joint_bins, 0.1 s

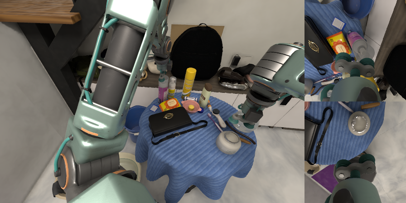R joints 132 -17 56 69 58 -53 152, 523 100 793, 0 1 -100, 45 -89 -1, 40. L joints 148 6 -38 103 -19 -30 106, 519 506 774, 23 13 -96, 75 60 26, 40. Torso joints 371. Camera 101 65 1176, 45 56 -70, 78 -62 0

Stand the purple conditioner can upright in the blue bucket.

128 128 128 128 128 128 128 255 122 134 131 115 127 111 131 255 128
